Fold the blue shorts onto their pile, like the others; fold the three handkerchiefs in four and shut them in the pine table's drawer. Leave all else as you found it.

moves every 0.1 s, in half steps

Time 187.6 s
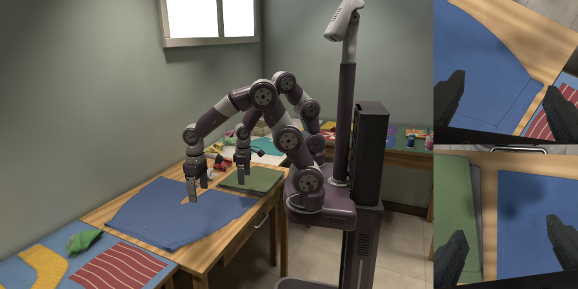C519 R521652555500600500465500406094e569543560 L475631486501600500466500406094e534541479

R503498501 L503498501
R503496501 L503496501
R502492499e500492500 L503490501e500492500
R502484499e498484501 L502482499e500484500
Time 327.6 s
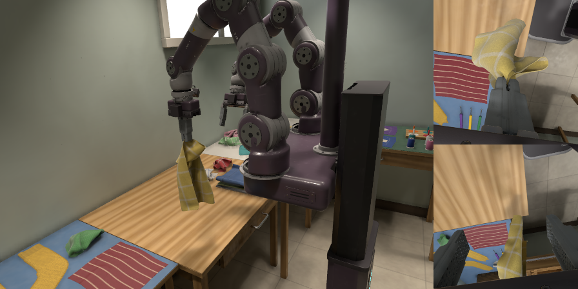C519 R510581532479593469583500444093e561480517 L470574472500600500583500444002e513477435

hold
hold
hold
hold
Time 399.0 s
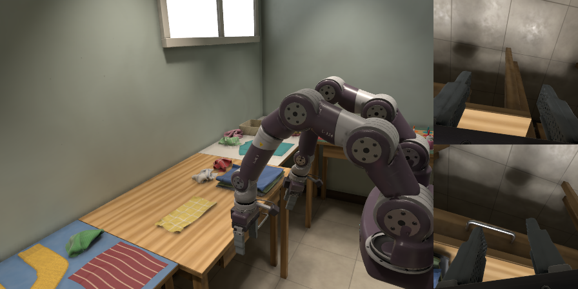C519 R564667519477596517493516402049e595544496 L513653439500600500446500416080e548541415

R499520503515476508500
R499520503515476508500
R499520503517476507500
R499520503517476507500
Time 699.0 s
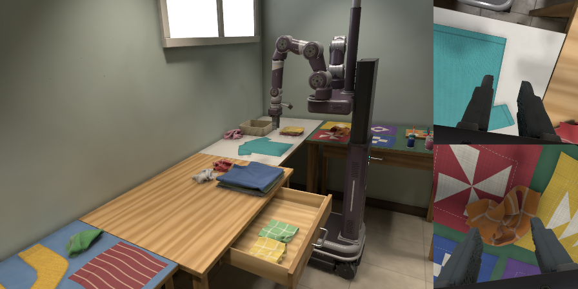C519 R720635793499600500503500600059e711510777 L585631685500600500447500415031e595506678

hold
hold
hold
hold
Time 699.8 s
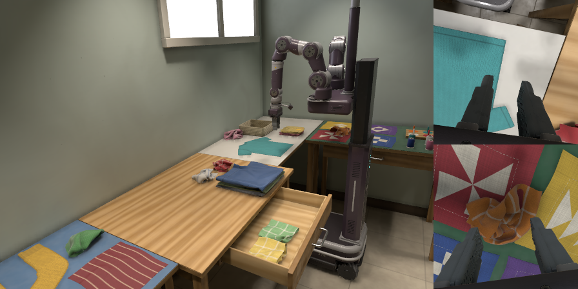C519 R720635792500600500503500600059e714510775 L585632685501600500447500415031e598506676

B460500500
B451499501
B444499501
B439500500
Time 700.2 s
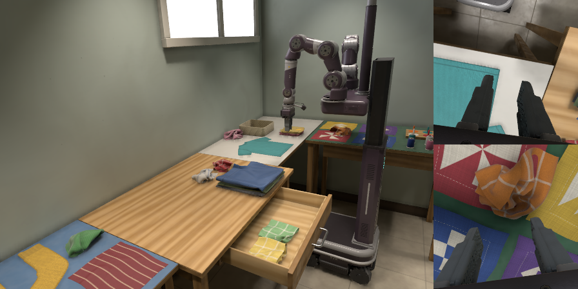C519 R737635782500600500503500600059e732510764 L602631674500600500447500415031e616505665

B435500500
B434499501
B436499501
B439500500
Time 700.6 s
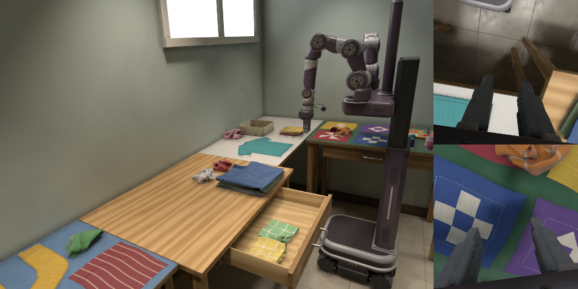C519 R763635765500600500503500600059e755510748 L628631657500600500447500415031e639506649

B444500500
B451500501
B460500501
B470500500
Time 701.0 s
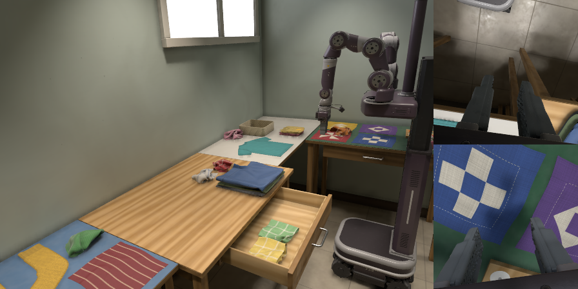C519 R782635752500600500503500600059e773510737 L647631644500600500447500415031e658506637

B481500500
hold
hold
hold
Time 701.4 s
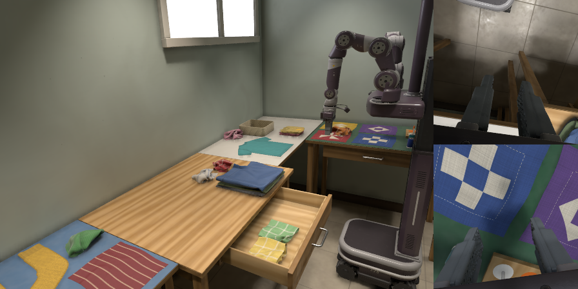C519 R786635750500600500503500600059e777510734 L651631642500600500447500415031e662506635

hold
hold
hold
R501498497500498500500
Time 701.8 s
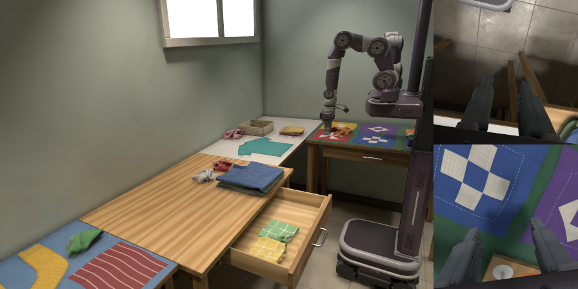C519 R785635750500600500503500600059e777510734 L650631642500600500447500415031e662506635

R503502501502492499500
R504506504504480498500
R508510507506466495500
R513514512508452494500
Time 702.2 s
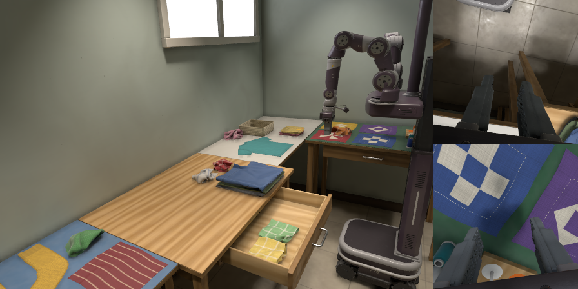C519 R786637751502600502488498599059e777512734 L650631642500600500447500415031e662506635

R514516515510438493500
R514520520513426489500
R510524524516414487500e512526505 Le502500499
R504524527518404487500e516528514
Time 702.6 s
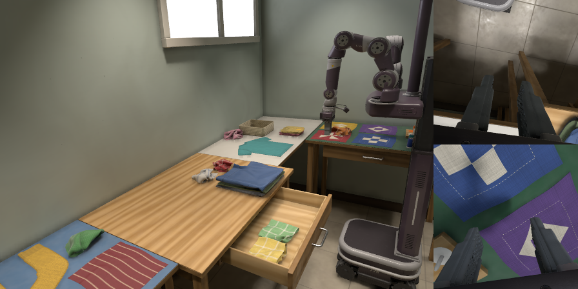C519 R789642756505599513437493577059e780516736 L650631642500600500447500415031e662506635

R500524531519396484500e515530513
R489524532521390480500e514534511
R479522533527384478500e517536512
R469520531531382478500e517538507 Le498500501
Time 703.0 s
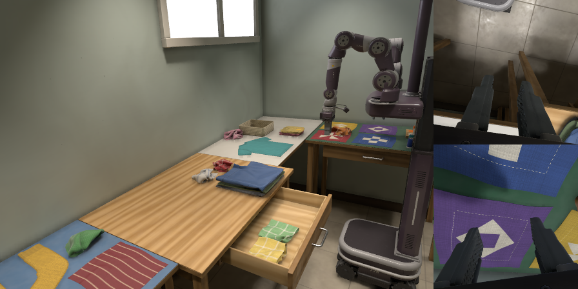C519 R787648764500595531400499503059e783524739 L650631642500600500447500415031e662506634

R458516528535382476500e518540504
R446510522540384473500e515540504 Le498500501
R439504517545388473500e517542503 Le496500502
R434498511548394476500e516540501 Le495500503
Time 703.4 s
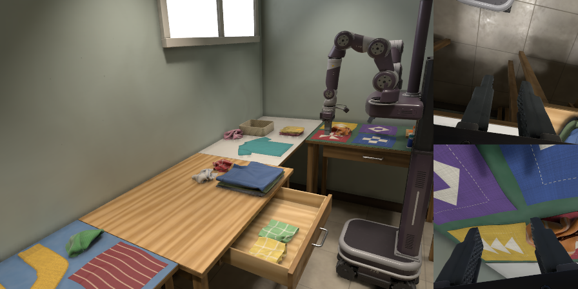C519 R776651769482585549435527429059e786532740 L650631642500600500447500415031e662506635

R430494504551402477500e517542498 Le495500503
R431488496555412477500e515540499
R436482492557422480500e514538497 Le498500501
R440478487555434484500e513534496 Le496500502
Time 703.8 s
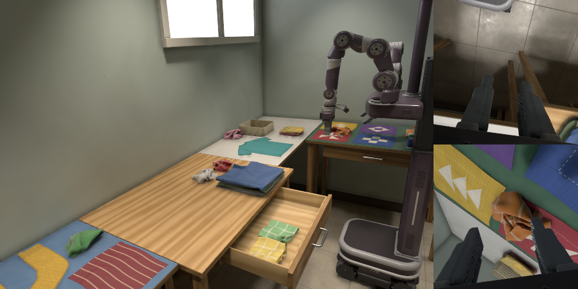C519 R761649770458569559498565424059e789540740 L650631642500600500447500415031e661506635

R446476487551444486500e512530496 Le495500503
R453476486546454488500e510526497
R462478486538464492500
R471482487531474496500
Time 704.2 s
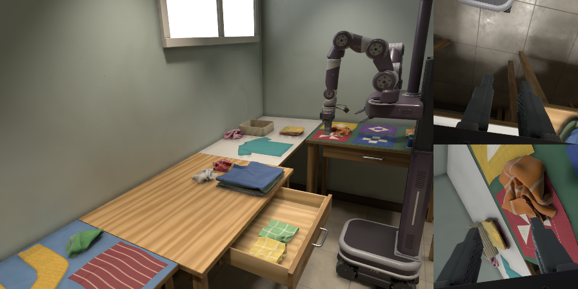C519 R751645767443555562526583451059e790545740 L650631642500600500447500415031e661505635

R481486489523482497500
R489492492513490498500
hold
hold
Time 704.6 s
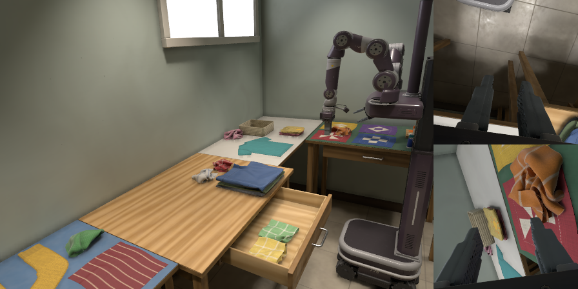C519 R748643766437547562534588467059e791547739 L650631642500600500447500415031e661505635

hold
R497504499500500500497
R495514503500500500490
R492522506
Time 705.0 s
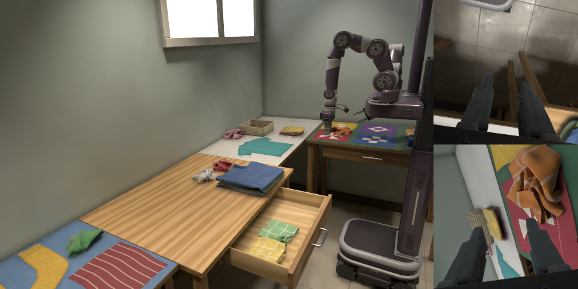C519 R747645767437547562533588467049e790549739 L650631642500600500447500415031e661505635

R490528507500502500492
R490532507
R490534507502500499492
R490532507
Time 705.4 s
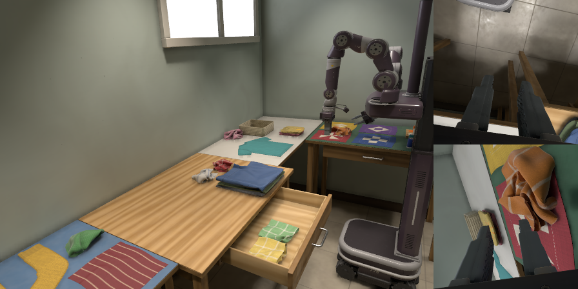C519 R745653769437547562533588467033e787556742 L650631642500600500447500415031e661505635

R490530507500500500494
R492528506
R493524504
R495518503
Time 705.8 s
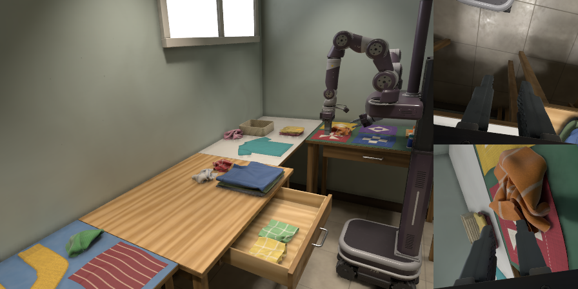C519 R743658770437547562533588467027e784563743 L650631642500600500447500415031e661505635

R496512502
hold
R499500498500502500497
hold
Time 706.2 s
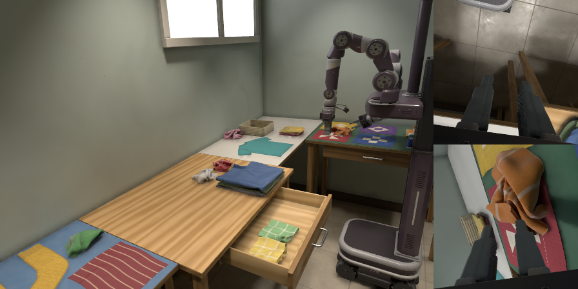C519 R742660771438547563533588467024e784565744 L650631642500600500447500415031e661505635

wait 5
R501498497
hold
hold
R500504500504496496500
R497510504509494491500
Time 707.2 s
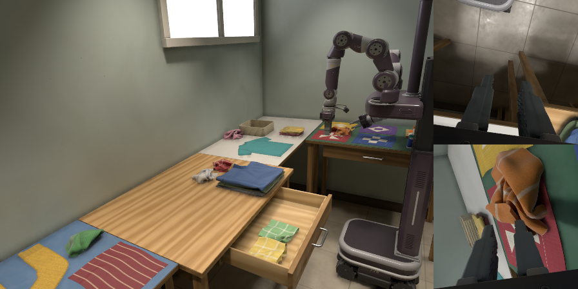C519 R742661771438547563534588468024e783565743 L650631642500600500447500415031e661505635

R495518507513490489500
R493522508515488486500
R494516510515490486500
R494508510512492487500
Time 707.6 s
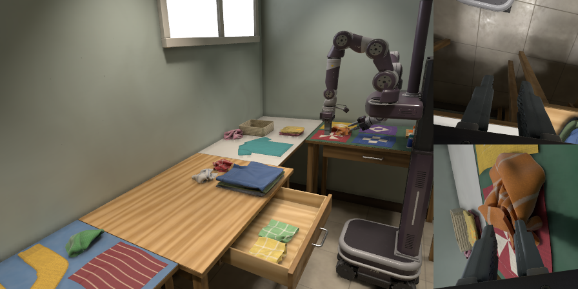C519 R741665773437546562544587479024e781570744 L650631642500600500447500415031e661505635

R491504509
R489500510
R487498511502500499500
R487498511
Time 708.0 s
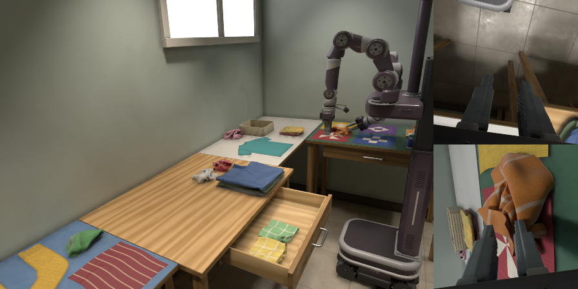C519 R739666776437547562548586483024e778570745 L650631642500600500447500415031e661505635

R487500511
R485498510
R485498510
R488498508
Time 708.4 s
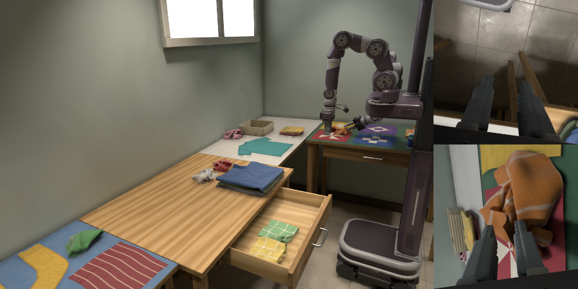C519 R736666779437547563548586484024e774570747 L650631642500600500447500415031e661505635

R491498504
R493498504
hold
hold
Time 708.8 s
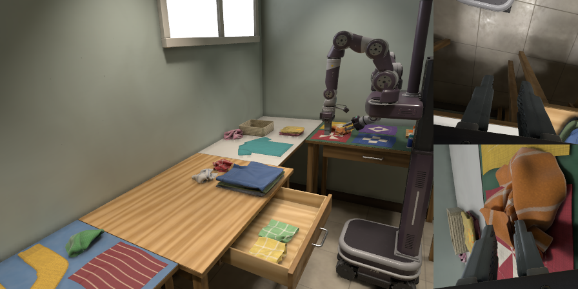C519 R734666780437547563548586484024e772570748 L650631642500600500447500415031e661505635

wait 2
R497498499
R495500503
R492502506
R490504507
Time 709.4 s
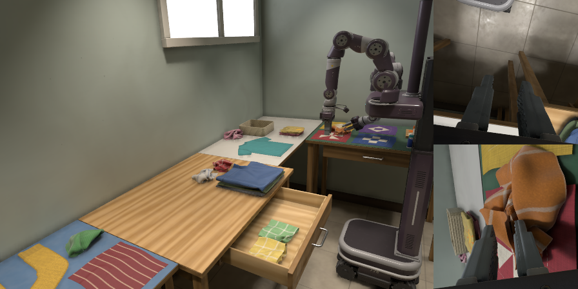C519 R733667781437547563548586484024e770571748 L650631642500600500447500415031e661505635

R492502506
R494502505
R495502503
R496500500
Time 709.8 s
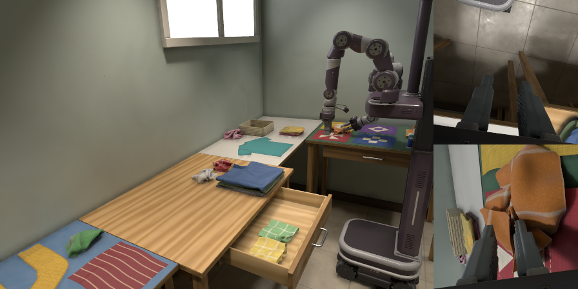C519 R731668783437547563548586484024e768572749 L650631642500600500447500415031e661505635

R497498499
hold
hold
hold
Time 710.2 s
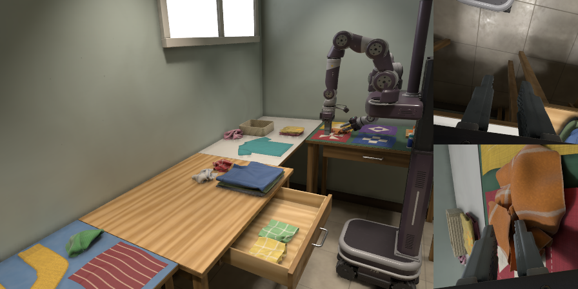C519 R731668783437547563548586484024e768572749 L650631642500600500447500415031e661505635

hold
hold
hold
hold
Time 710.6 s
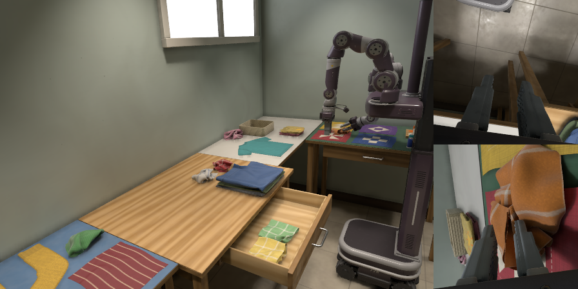C519 R731668783437547563548586484024e768572749 L650631642500600500447500415031e661505635

hold
hold
R507494492
R516490483
R521486476
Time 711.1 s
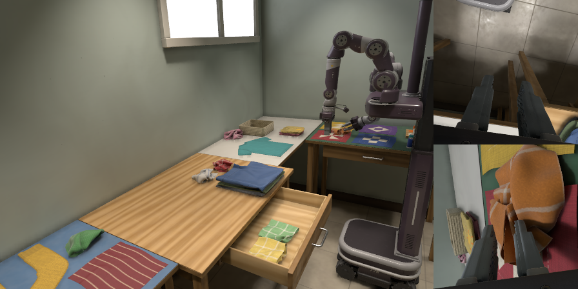C519 R733667782438547563548586484024e770571748 L650631642500600500447500415031e661505635

R525482474
R523480475
R521478479
R514478484
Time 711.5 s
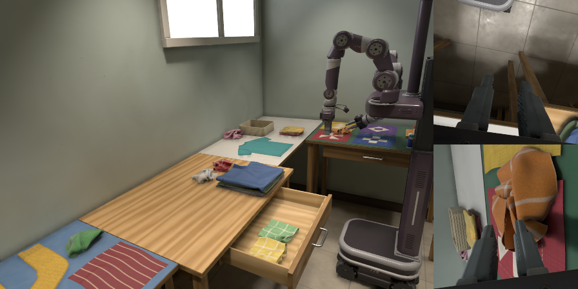C519 R738662776438547563548586484024e776567746 L650631642500600500447500415031e661505635

R508478489500500500504
R504478496493504495500
R502480499487508487509e481450516
R499480503485510483500 Le504500496
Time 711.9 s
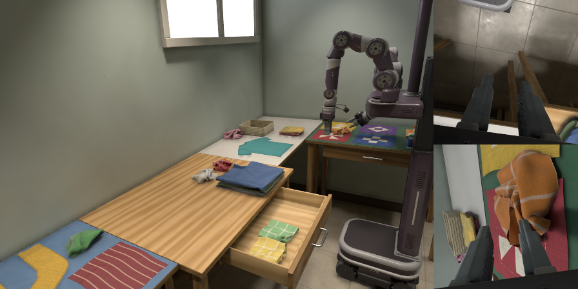C519 R739658776443555562553582476033e776559747 L650631642500600500447500415031e660505636

R496480506482510482504
R493478508481510480500
R491476513481512480504
R487476518481512480500
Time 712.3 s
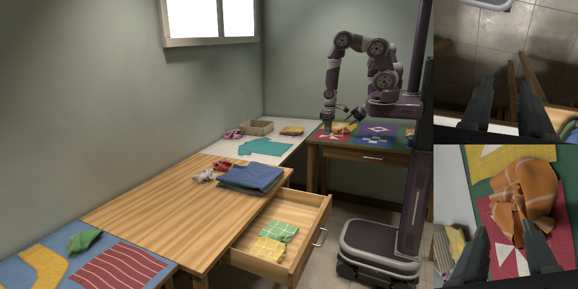C519 R738654778456568558560571462041e765546749 L650631642500600500447500415031e661506635

R484474521481512480505
R479474526481512480500
R476474528481512480503
R474474529482510482500
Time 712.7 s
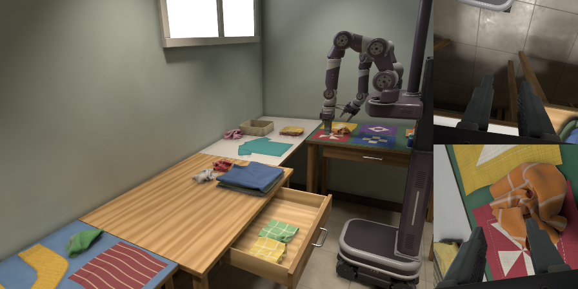C519 R734649784472582550565555448049e750533749 L650631642500600500447500415031e661506635

R476474528486508485500
R480478523490506489500
R485486514492504493500
R492492506496502496500
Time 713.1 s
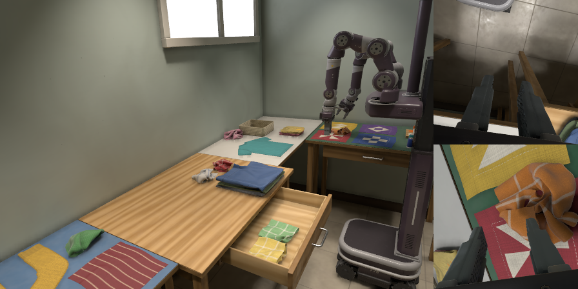C519 R729645789481588544566544440049e743527748 L650631642500600500447500415031e661506635

R498496501
hold
hold
R504504496503498505500
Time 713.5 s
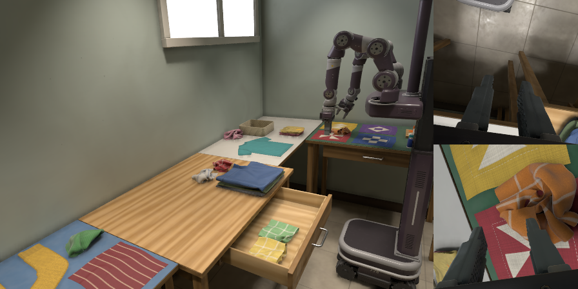C519 R729645790482588544567544440049e742526747 L650631642500600500447500415031e661506635

R506510495505496511500
R509516491506494517500
R510520488506490521496
R511524486507490523500
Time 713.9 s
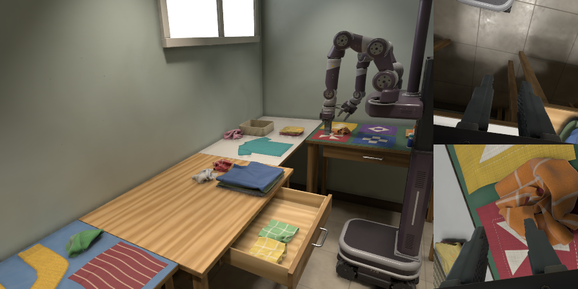C519 R730649788468583546564555446045e748532750 L650631642500600500447500415031e661506635

R511524486507490523500
R511524486507490523500
R510522488507490523496
R509518487507490523500
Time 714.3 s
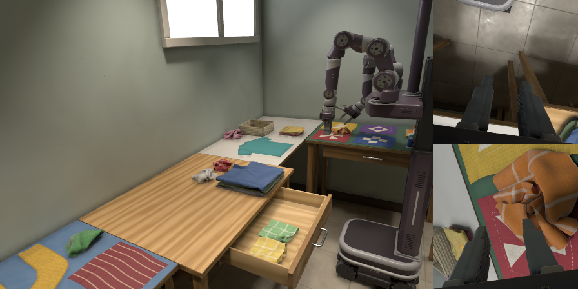C519 R732655786451573547557568453041e759542753 L650631642500600500447500415031e661506635

R510516488507492519500
R509512491504494513500
R505506493503496510500
R502502495503498505500
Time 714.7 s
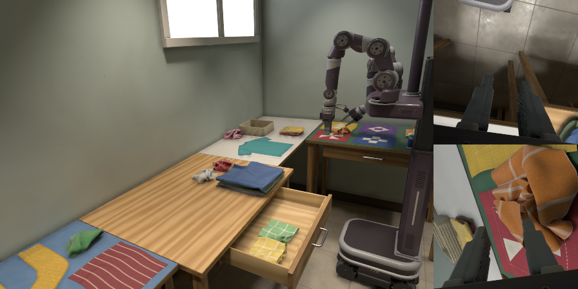C519 R734658784443567547552574457041e767549754 L650631642500600500447500415031e661506635

hold
hold
hold
R503494501502504490500
R504490504503510479497
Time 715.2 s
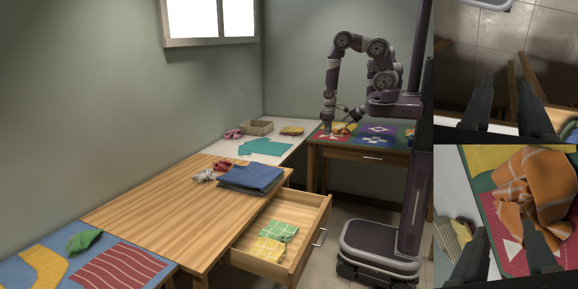C519 R734658784443567547552574458041e766549754 L650631642500600500447500415031e661506635

R503488505502512472500
R499486507503510470500
R500486509500508469500
R501488511501508470500
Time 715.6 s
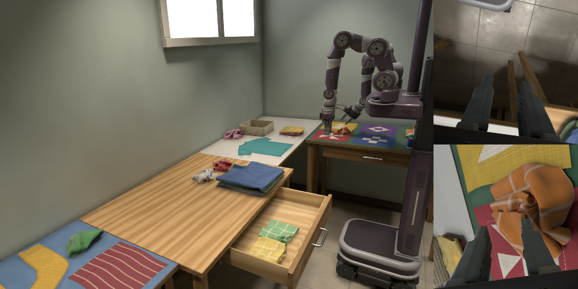C519 R734655787464577552565561454038e755541752 L650631642500600500447500415031e661506635

R499490512500506473500
R497492513498504474500
R498492514500502478497
R496494515499502480500
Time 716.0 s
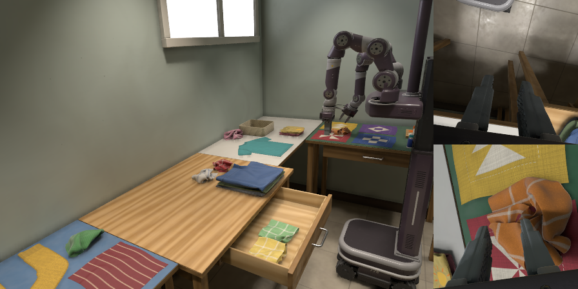C519 R734654790480583553573548452035e746537750 L650631642500600500447500415031e661506635

R494496514498500483500
R492496515497498486500
R491500513490496489500
R491504513481496494500
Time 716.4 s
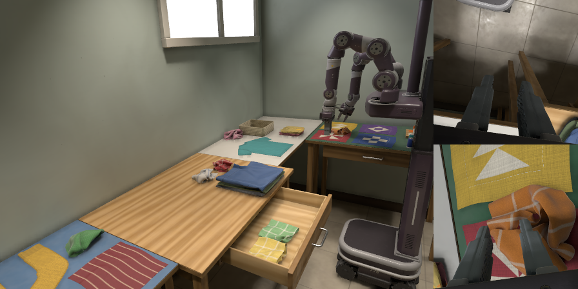C519 R732654793488585551578539452035e741536750 L650631642500600500447500415031e661506635

R491506513477498494500
R490510516477498494497
R487514520477498494500
R488514521478498496500e485512541 Le502500499
